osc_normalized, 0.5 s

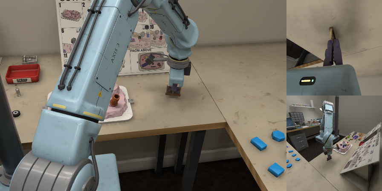R 409 449 48, 0 0 -100, 29 96 0, 2. Camera 134 -321 631, 17 77 -61, 98 -18 4

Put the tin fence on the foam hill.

[-0.131, -0.032, 0.305, 0.003, -0.001, 0.087, 1.00]
